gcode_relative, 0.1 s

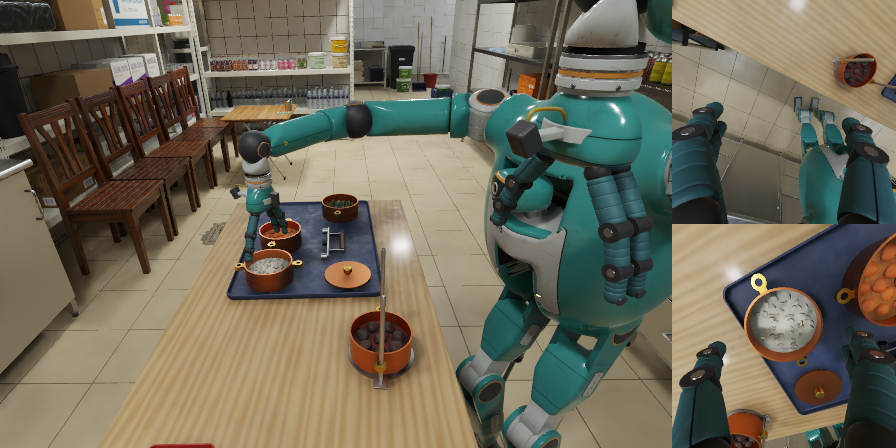R 601 -319 117, 1 0 -100, -70 -71 0, 126, tips 0 -75 146, 12 74 147, -12 73 147. L 424 291 388, 0 0 -100, -1 -100 0, 126, tips 0 75 145, 12 -74 147, -12 -74 147. Base. Camera 750 528 593, -33 -83 -46, -92 38 -3

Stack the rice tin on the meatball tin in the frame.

T1 G91 G1 X0.5 Y-0.1 Z-7.2 A0.0 B0.0 C0.5 S126.1
